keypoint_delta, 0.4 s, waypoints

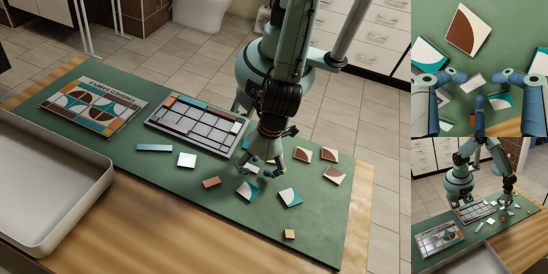R 197 641 502, 0 100 0, -4 0 -100, 45, tips 0 -31 133, 26 15 132, -26 15 133. Base. Camera 1516, 7 72 69, 100 -9 0

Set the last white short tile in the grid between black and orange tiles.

R496495500507500499495500500t500500500i500500500m499500500 B500500500
